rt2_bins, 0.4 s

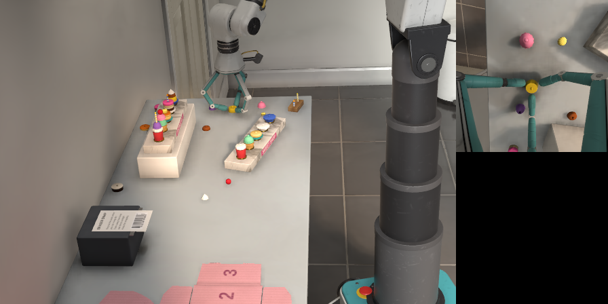R 345 -494 -16, 0 0 -100, 57 82 0, 30, tips 0 -21 167, 19 11 167, -19 11 167. Base. Camera 589 1445 964, -10 -87 -49, -99 15 -8

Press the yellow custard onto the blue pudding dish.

0 128 128 126 128 128 128 227 128 132 128 125 126 128 131 126 128 128 128 128
